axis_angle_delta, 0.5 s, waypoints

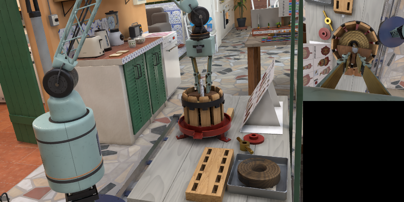R 667 -193 220, 0 0 -100, -76 65 0, 26. Base. Camera 13 -1497 690, 27 91 -33, 94 -32 -13

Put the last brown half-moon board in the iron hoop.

position: 0.0 0.0 1.4; rotation: 0.00 -1.00 0.06 0.1; gripper: 3.2
